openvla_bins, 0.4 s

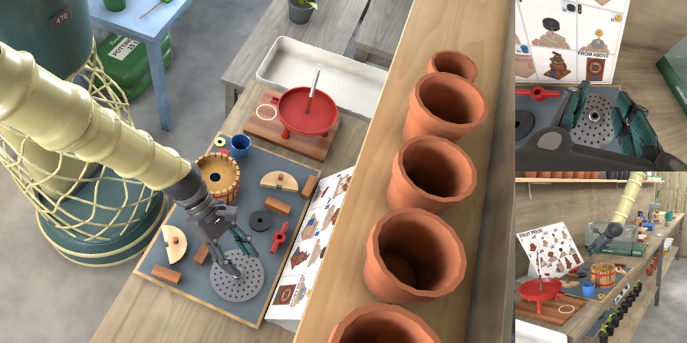R -41 196 934, 51 79 35, -65 62 -45, 48. Base. Camera 1010, 8 -53 -84

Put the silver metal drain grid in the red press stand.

127 148 153 128 128 128 108 128 128 128
